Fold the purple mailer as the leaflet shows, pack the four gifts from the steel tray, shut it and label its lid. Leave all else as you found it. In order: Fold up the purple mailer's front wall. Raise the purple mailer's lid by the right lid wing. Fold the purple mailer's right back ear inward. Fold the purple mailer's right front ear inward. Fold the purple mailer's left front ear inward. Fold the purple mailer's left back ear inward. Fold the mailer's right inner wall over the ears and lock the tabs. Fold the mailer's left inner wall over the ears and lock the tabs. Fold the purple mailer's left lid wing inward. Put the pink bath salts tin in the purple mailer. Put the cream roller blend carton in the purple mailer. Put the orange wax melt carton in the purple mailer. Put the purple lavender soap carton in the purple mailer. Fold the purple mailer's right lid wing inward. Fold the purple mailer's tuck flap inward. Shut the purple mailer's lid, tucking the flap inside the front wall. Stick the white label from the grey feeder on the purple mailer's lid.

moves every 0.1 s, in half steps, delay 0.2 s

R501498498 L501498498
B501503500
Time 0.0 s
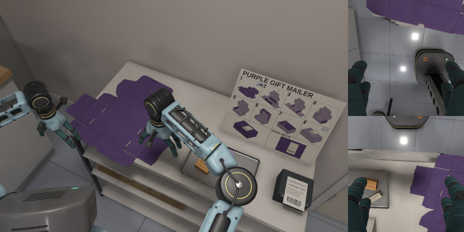C552 R495699374500600500407500537112t519434631i519566631m481566631r481434631e544656316 L403708387500600500593500463112t519566631i519434631m481434631r481566631e343665341

B504510498
R499500498 B507521496
B511532495
B515541494
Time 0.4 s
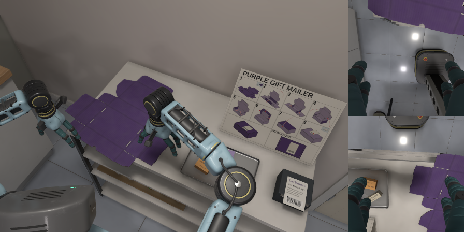C552 R494699375500600500407500537112t519434631i519566631m481566631r481434631e542656317 L402708388500600500593500463112t519566631i519434631m481434631r481566631e342665342

B518548493
B519554492
B520557491
B521559490
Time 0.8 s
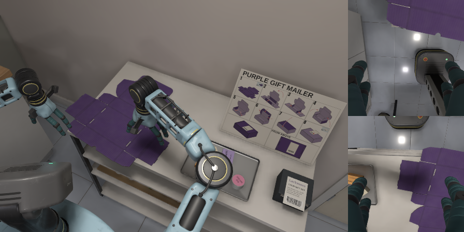C552 R481699388500600500408500539112t519434631i519566631m481566631r481434631e531656327 L389708402500600500592500461112t519566631i519434631m481434631r481566631e330665356

B522559490
B521558491
B519554492
B517547493
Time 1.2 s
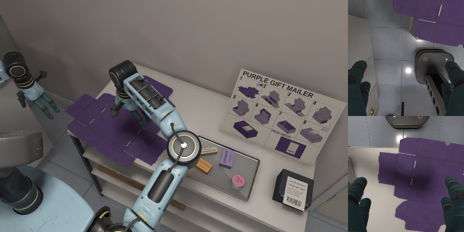C552 R465699404500600500409500542112t519434631i519566631m481566631r481434631e513656342 L373708422500600500591500458112t519566631i519434631m481434631r481566631e313665376

B514539493
B511531495
B507521497
B504510499
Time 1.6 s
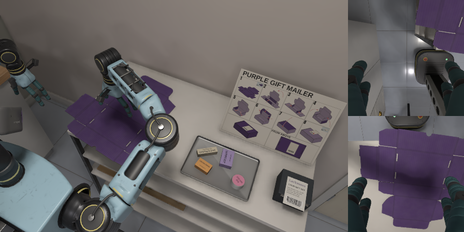C552 R452699418500600500410500544112t519434631i519566631m481566631r481434631e499656355 L361708437500600500590500456112t519566631i519434631m481434631r481566631e299665394

hold
hold
hold
hold
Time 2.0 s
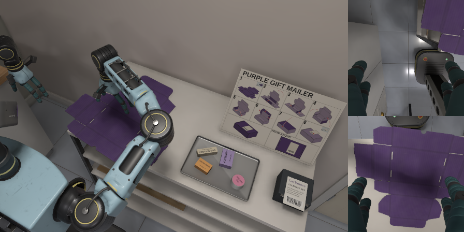C552 R450699420500600500410500544112t519434631i519566631m481566631r481434631e495656359 L359708440500600500590500456112t519566631i519434631m481434631r481566631e296665399

hold
hold
hold
hold
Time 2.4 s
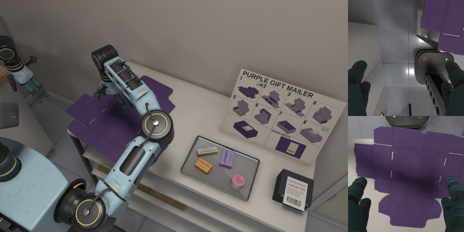C552 R450699420500600500410500544112t519434631i519566631m481566631r481434631e494656359 L359708440500600500590500456112t519566631i519434631m481434631r481566631e296665398

hold
hold
hold
L501498498500502500500
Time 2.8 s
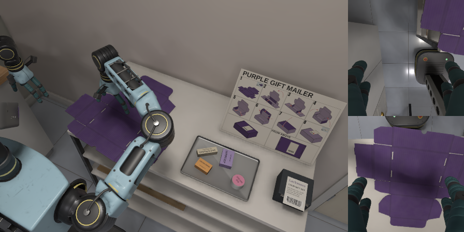C552 R450699420500600500410500544112t519434631i519566631m481566631r481434631e494656359 L359708440500600500590500456112t519566631i519434631m481434631r481566631e296665399

L503500497502508501500
L504502499502518501500
L506504498505532503500
L508508500505548505500
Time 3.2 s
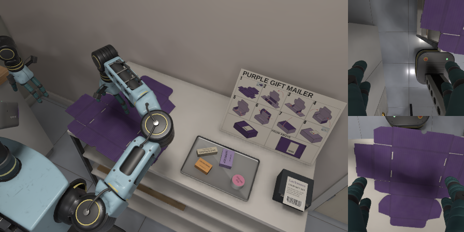C552 R450699420500600500410500544112t519434631i519566631m481566631r481434631e494656359 L359708440500600500589500454112t519566631i519434631m481434631r481566631e296665399

L513510501506562509500
L517512502507576511500
L521516501507590512500
L525518500508604514500
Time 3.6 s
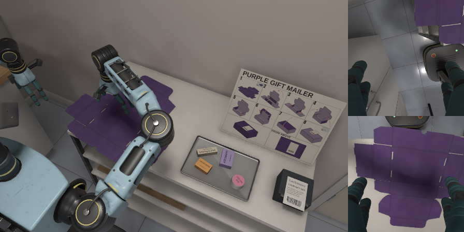C552 R450699420500600500410500544112t519434631i519566631m481566631r481434631e494656359 L361710440497600504572505431112t519566631i519434631m481434631r481566631e296665399

L527520499509616516500
L531520498507628519500e518504520
L536522496506636523500
L540524495505646526500
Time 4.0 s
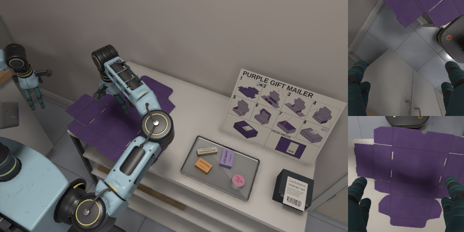C552 R450699420500600500410500544112t519434631i519566631m481566631r481434631e494656359 L364713441493599511520513403112t519566631i519434631m481434631r481566631e299663402

L545526492506652529500
L549528489504658532500e523508525
L554526484505660534500e526514526
L557526481505662536500e523514525
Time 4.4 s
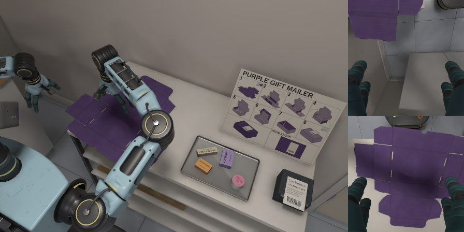C552 R450699420500600500410500544112t519434631i519566631m481566631r481434631e494656359 L371717441491597522439512421112t519566631i519434631m481434631r481566631e302664406

L558526478506664538500e525516524
L561524473508662537500e523520523
L560524469510658539500e525520522
L562522467512654538500e527520522
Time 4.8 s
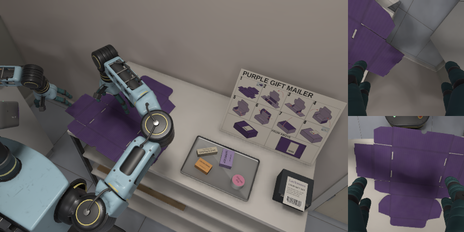C552 R450699420500600500410500544112t519434631i519566631m481566631r481434631e494656359 L380722438496595531400495503112t519566631i519434631m481434631r481566631e306666410

L559518464514648536500e526520518
L558516462516640535500e524524519
L554514461517630531500e523526515
L550512462518618528500e518522514
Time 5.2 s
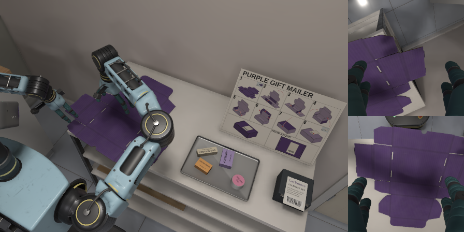C552 R450699420500600500410500544112t519434631i519566631m481566631r481434631e494656359 L391726433506593537441474577112t519566631i519434631m481434631r481566631e311669413

L546510463517606524500e516522512
L541506466518594522500e513518511
L535504468517582518500e513514509
Re499502502 L528502472514568515500e510514506
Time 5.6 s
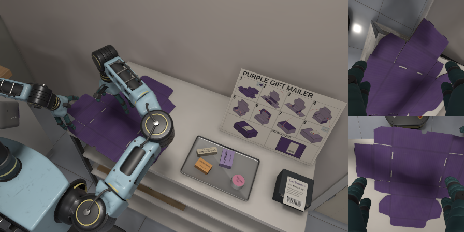C552 R450699420500600500410500544112t519434631i519566631m481566631r481434631e494656359 L399728427517591538506460592112t519566631i519434631m481434631r481566631e314673416

L521502478511552511500e507510504
L516500483508538508500e503508503
L510500489505522505500e501510502
Le502506501
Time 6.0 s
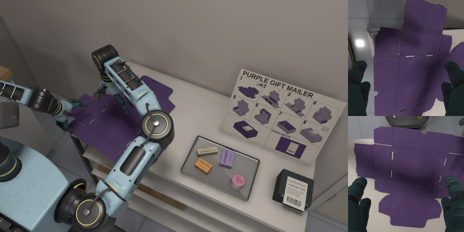C552 R450699420500600500410500544112t519434631i519566631m481566631r481434631e494656359 L404728423523590538543456578112t519566631i519434631m481434631r481566631e316675417

hold
hold
hold
hold
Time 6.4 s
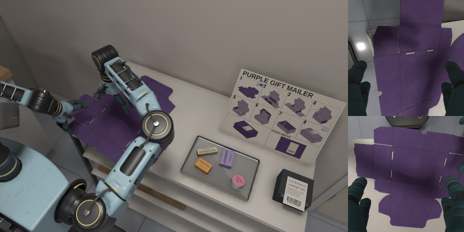C552 R450699420500600500410500544112t519434631i519566631m481566631r481434631e494657359 L405728422525589538549455574112t519566631i519434631m481434631r481566631e316676417

hold
hold
L501498498
L501498496
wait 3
R506514500500516500500t500508500i500492500m500492500r500508500 L512506493503502497500t500492500i500508500m500508500r500492500
R512528505500532500500t500512500i500488500m500488500r500512500 L521512486505502497500t500488500i500512500m500512500r500488500
R517542508500544500500t500511500i500489500m500489500r500511500 L530518480505500497500t500489500i500512500m500512500r500488500
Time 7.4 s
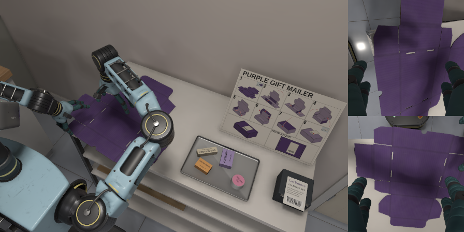C552 R450699420500600500410500544112t519434631i519565631m481565631r481435631e494657359 L405728422525589538549455575112t519566631i519434631m481434631r481566631e316676417

R517544510500548500500t500511499i500490499m500490499r500510499e506514500 L532518479505500497500t500489500i500511500m500511500r500489500
R517546510500548500500t500511500i500489500m500489500r500511500e504510501 L531518477507500496500t500489500i500511500m500511500r500489500
R517544508502548499500t500503500i500498500m500498500r500502500e506514500 L531520475507500496500t500489500i500511500m500511500r500489500
R517546508502548499500t500508500i500487500m500487500r500513500e506518500 L530520471507500496500t500489500i500511500m500511500r500489500
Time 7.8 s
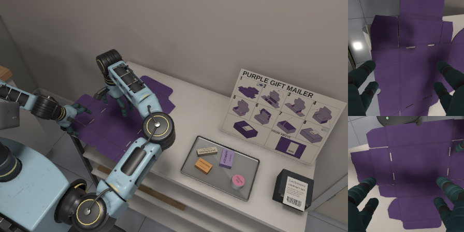C552 R453706422500600499423500564086t519450631i519552631m481552631r481448631e495659359 L409731420527587540548452573086t519550631i519448631m481448631r481551631e321678419

R517544510502548499500t500503500i500496500m500496500r500504500e504520501 L529520469507500496500t500489500i500511500m500511500r500489500
R517544510500550500500t500503500i500496500m500496500r500504500e502518501 L527520470507500494500t500489500i500511500m500511500r500489500
R517546510500550500500t500509499i500488499m500488499r500512499 L525520469507500494500t500488500i500511500m500511500r500489500
R517544510500550500500t500500499i500500499m500500499r500500499 L522520467507500494500t500488500i500512500m500512500r500488500
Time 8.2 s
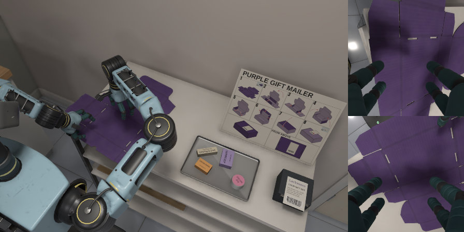C552 R455713424500600500444500583070t519457631i519543631m481543631r481457631e496661359 L414735415529585544547448571059t519536631i519461632m481461632r481539632e328680422

R517546510502548499500t500498500i500502500m500502500r500498500 L522518465507502496500t500494500i500511500m500511500r500489500
R517544508502548499500 L522518465505502497500t500496499i500506499m500506499r500494499
R517544508502548499500i500503500m500503500r500497500 L519518464505500497500t500497499i500504499m500504499r500496499
R517544510500548500500 L517518464505500497500t500499500
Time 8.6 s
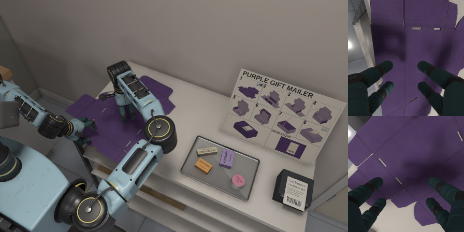C552 R458721426500600500470500595067t519458631i519541631m481541631r481459631e496665360 L418738410531582547546443569034t519525631i519474632m481474632r481526632e335684424

R517546510500548500500 L515516463507500496500i500501500m500501500
R515544510500548500500 L513516463507500496500r500499500
R515544510502548499500e497518503 L511514464507500494500
R515544508502548499500e497516503 L509514464507500494500
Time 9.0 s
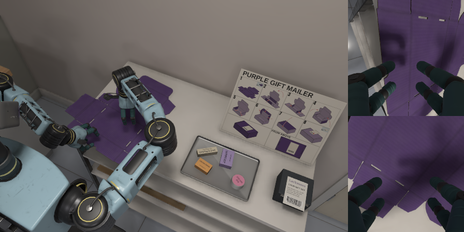C552 R461729428500600499498501600070t519457631i519543631m481543631r481457631e496668360 L421741405533580550545440567031t519523631i519476631m481476631r481524631e343687424

R517546508502550499500e497518503 L507512463507500496500
R517544510502550499500e493518506 L507512463507500496500
R517546510500548500500 L505510465505500497500
R517544510500548500500 L504506476
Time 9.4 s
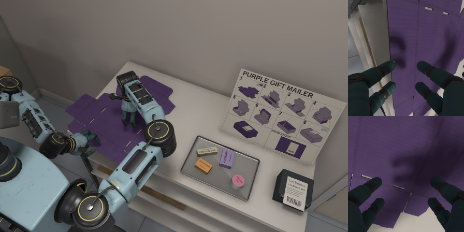C552 R464736430500600500526500597070t519457631i519543631m481543631r481457631e496671361 L423743399535577553543436564031t519523631i519477631m481477631r481523631e350691424

R515542508500546500500
R510530506502534499500
hold
hold
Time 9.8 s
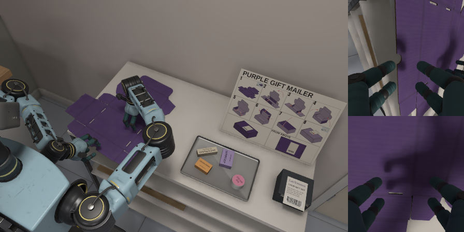C552 R467744432500600499551501586070t519457631i519543631m481543631r481457631e494675362 L423744395536576555542434563031t519523631i519477631m481477631r481523631e354694423

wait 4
R499498496
hold
hold
hold
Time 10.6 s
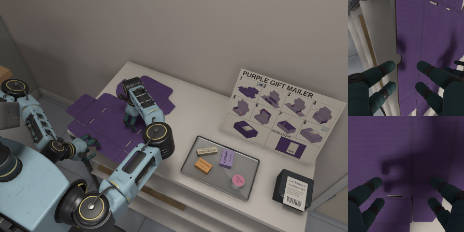C552 R467745432500600500556500583070t519457631i519543631m481543631r481457631e494676362 L423744395536576554542435563031t519523631i519477631m481477631r481523631e354694423

R498510499 L497520505502500499500
R496522501 L495538512
R494532502 L492554517504500499500
R494534502 L494554522
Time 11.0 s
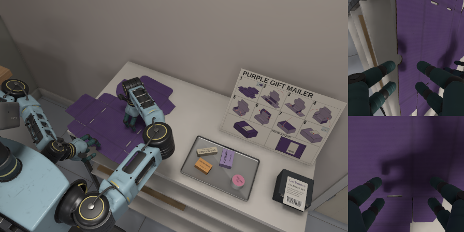C552 R467746432500600500555500583070t519457631i519543631m481543631r481457631e495676362 L423746396536575555542434563031t519523631i519477631m481477631r481523631e354694423

R496532501 L505538536
R498528499 L518516545501500498500
R499518498 L519488538
L513466525500500500500
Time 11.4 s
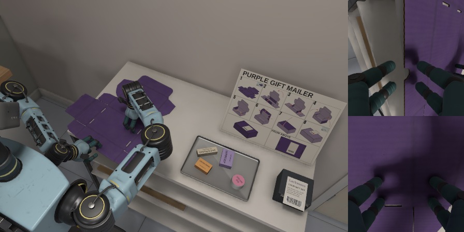C552 R466751433500600500556500583070t519457631i519543631m481543631r481457631e493679363 L423754401537574556541433562031t519523631i519477631m481477631r481523631e351696422

L509448516495500503500
L513438517489500507500
L517438526486500510500i500502500m500502500
L524440535482500511500
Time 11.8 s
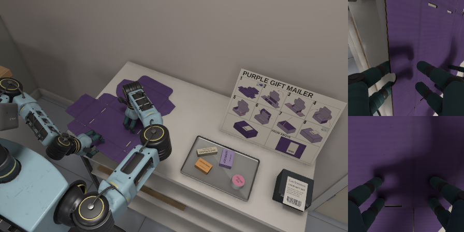C552 R466751433500600500556500583070t519457631i519543631m481543631r481457631e493680363 L425749405536575555542434563033t519523631i519475631m481475631r481523631e349693423

Rr500500501 L531450546480500512500i500505499m500505499
R499518498500498500500m500499501 L537458552480500512500i500507499m500506499
Rt500500501i500499501 L538472556480500512500m500508499
L540484558482500511500i500508498m500508498
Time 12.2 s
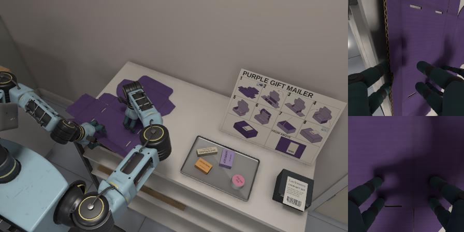C552 R466751433500600500556500583070t519457631i519544631m481544631r481457631e492680363 L429740410531583547546444569035t519523631i519473632m481473632r481523631e348686425

L538498556484500509500i500508498m500508498
L537508554486500508500i500507498m500507498
L531512546i500507499m500507499
L524514537e516494500
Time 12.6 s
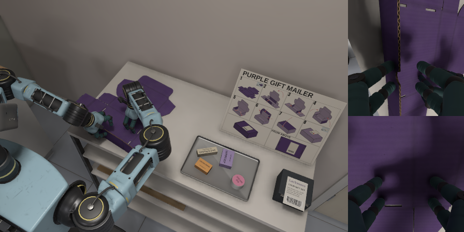C552 R466751433500600500556500583070t519457631i519543631m481543631r481457631e492680363 L434738419525589538549454574031t519523631i519476631m481476631r481523631e350683425

L517512524m500506499e508498500
L506506513500500500500
Ri500499500 L484498496495500503500
L458492484488500509500i500503499m500503499
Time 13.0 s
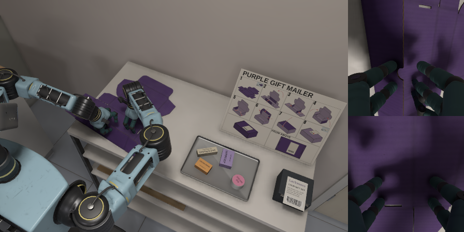C552 R466751433500600500556500583070t519457631i519543631m481543631r481457631e492680363 L438740424524591535550458575028t519523631i519479631m481479631r481523631e352683425

L429498482483500513500m500501500
L407510486481500513500t500495499i500501500r500496500
L397524493481500513500t500495500i500498501m500498501
L401532500482500511500t500495500r500496500
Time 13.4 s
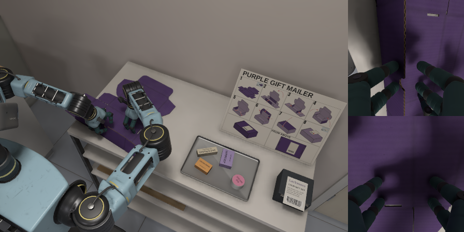C552 R466751433500600500556500583070t519457631i519543631m481543631r481457631e492679363 L431739422520594529552465578025t519523631i519481630m481481630r481523631e348682425

L430528500t500496500r500496500
Rt500500499 L463518502493500506500t500495500r500496500
L488512501t500495500m500499500r500496500
L498508501497500503500t500495500r500496500
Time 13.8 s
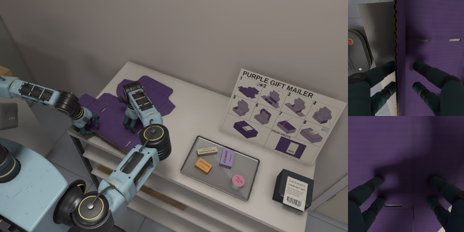C552 R466751433500600500556500583070t519457631i519543631m481543631r481457631e492679363 L416743421515597521554474580021t519517631i519480631m481480631r481518631e334683423

L502508499497500503500t500495500r500496500
Lt500495500r500496500
L502504501t500495500r500496500
Lt500495500r500496500
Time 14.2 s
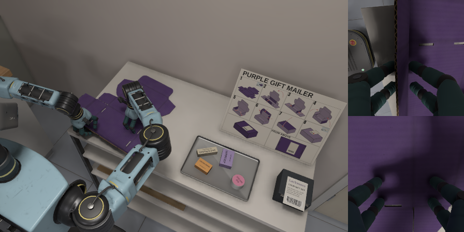C552 R466751433500600500556500583070t519457630i519543631m481543631r481457631e492679363 L415745421513597519554477581014t519510631i519480631m481479631r481513631e333683423

Lt500496500r500496500
L500500500r500496500
Rt500500501 Lr500496500
Lr500496500
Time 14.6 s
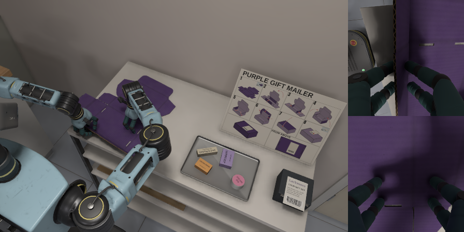C552 R466751433500600500556500583070t519457630i519543631m481543631r481457631e492679363 L415745421513597519554477581009t519505631i519480631m481479631r481509631e334683423

Lt500493497i500511497m500511497r500491496
Lt500484491i500525490m500525490r500479487
L501502502t500477485i500536480m500536480r500470477
Lt500478484i500534478m500533479r500471476
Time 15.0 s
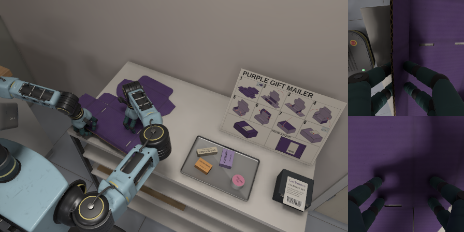C552 R466751433500600500556500583070t519457631i519543631m481543631r481457631e492679363 L415745421513597519554477581001t519501630i519484630m481484630r481502629e334683423

Lr500472477
Lr500473478
hold
Rm500499500
hold
R499504498
R498480499500500500500
R509460495497506505500
R528444488493518512500
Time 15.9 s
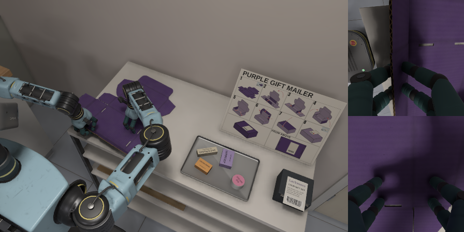C552 R466751433500600500556500583070t519457631i519543631m481543631r481457631e492679363 L416745422513597519554477581000t519499628i519487629m481487629r481499627e334683423

R549442481489528522500m500501500
R560448478486534526500i500501500e534488474
R564450477486536526500e534488472 L499492490498498501500
R564452477484538527500e529492476 L497478480495496503500
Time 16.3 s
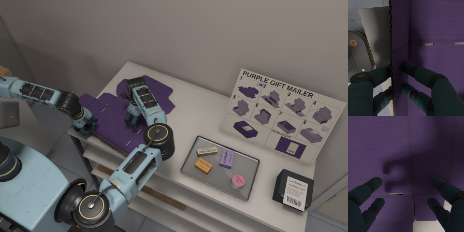C552 R469744432494600497562506578069t519457631i519542631m481542631r481457632e496677361 L415745422513597519554477581000t519499628i519487629m481487629r481499627e333683423

R564452477484538527500e525494479 L494464469491494505500
R562452477484538527500 L490456461489494507500
R560454478484538527500 L489454459489494507500t500480486i500534477r500474479
R557460481484536527500 L489452459489492507500
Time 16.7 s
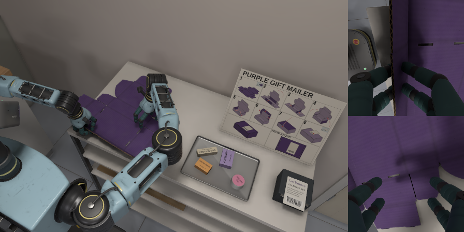C552 R480736428477597492575523562070t519457631i519543631m481543631r481457632e502675356 L415743420511598517553480582000t519499628i519487629m481487629r481499627e334682423

R551470482484536527500 L489452459489492507500
R542478487486536526500 L489454459489492505500
R534488489486538526500 L490454461489494505500
R529494492486538526500 L490454461488494507500
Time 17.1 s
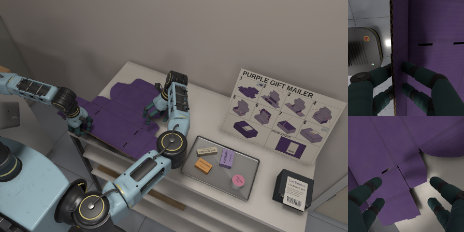C552 R489729425460591491581540543070t519457631i519543631m481543631r481457632e505675353 L413735413507599511550487585000t519499628i519487629m481487629r481499627e335680424

R523502494485538529500t500511500i500488500m500488500r500511500e493514504 L489454459488494507500e511476503
R516508498485538529500e489522511 L489454459488492507500
R510516499484536527500t500511500i500489500m500489500r500511500 L489454459489492507500
R506522500484536527500t500504499i500494499m500493499r500506499 L490454461489492505500
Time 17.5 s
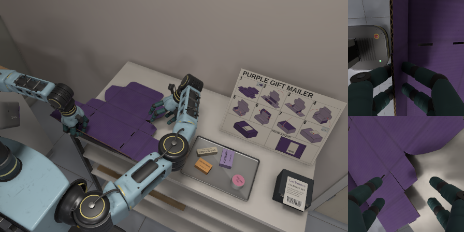C552 R494727424444583494581555521066t519459632i519541631m481541631r481459632e505678353 L411727407503600505547494588000t519499628i519487629m481487629r481499627e336677424

R502526501486536526500t500513497i500480495m500480495r500520495 L491462467491494505500
R499530502486538526500t500505499i500493499m500493499r500508499 L494476479
R495532503486538526500t500498501i500503501m500503501r500498501
R493536506486538526500m500509502
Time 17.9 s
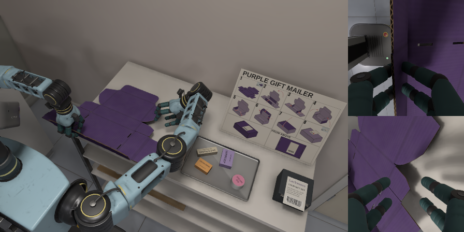C552 R496730425431572500572569499039t519472630i519527630m481527630r481472631e503682354 L410720400500600500543500590000t519499628i519487629m481487629r481499627e338673425

R491538506486538526500r500493501
R489540507486538526500
R488542507484538527500 Lm500532478r500474480
R486542508485538529500
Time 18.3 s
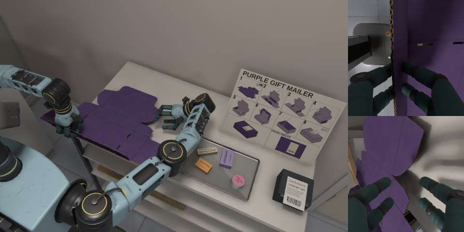C552 R495736426422561511559578479042t519470631i519529631m481529631r481472631e503688353 L409719399499600498543502590000t519499628i519487629m481487629r481499627e338672425

R488534507488532524500
R492522502
hold
hold
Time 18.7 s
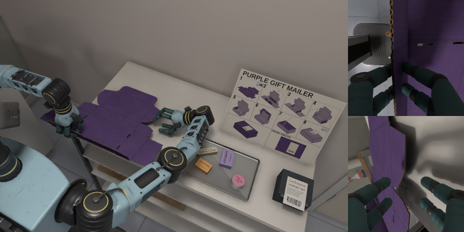C552 R493743428417550524539583461044t519470631i519530631m481530631r481470631e503695350 L409719399499600498543502590000t519499628i519487629m481487629r481499627e338672425

R497498497
hold
hold
hold
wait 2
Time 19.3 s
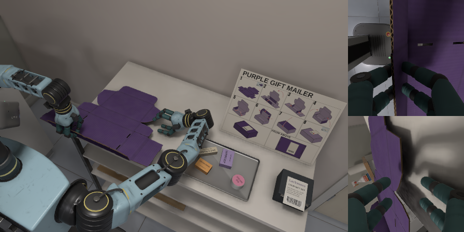C552 R493744429416548526536584459044t519470631i519530631m481530631r481470631e504696349 L409719399499600498543502590000t519499628i519487629m481487629r481499627e338672425

R497498495 L497498497t500480487i500534476r500474481
hold
hold
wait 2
R463498518
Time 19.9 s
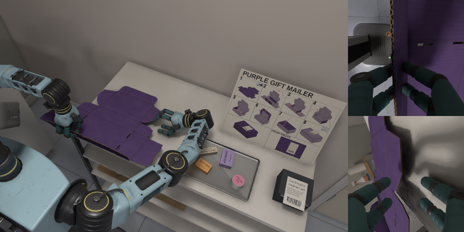C552 R493744428416548526536584459044t519470631i519530631m481530631r481470631e504696348 L409719399499600498543502590000t519500629i519487629m481487629r481500628e338672425

R433500537500498500500t500506500i500495500m500495500r500505500
R427500538
R443500528t500506500i500495500r500505500
R461500517t500506500i500495500m500495500r500506500
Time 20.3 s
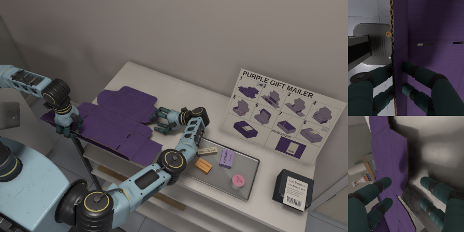C552 R487744432416548525536584459039t519473631i519528631m481528631r481472631e503696350 L409718399499600498543502590000t519500629i519487629m481487629r481500628e338672425

R470500510t500506500i500495500r500506500
R479500506t500506500i500495500m500496500r500506500
R486500502t500506500i500495500m500496500r500506500
R492500500t500506500i500495500m500496500r500506500
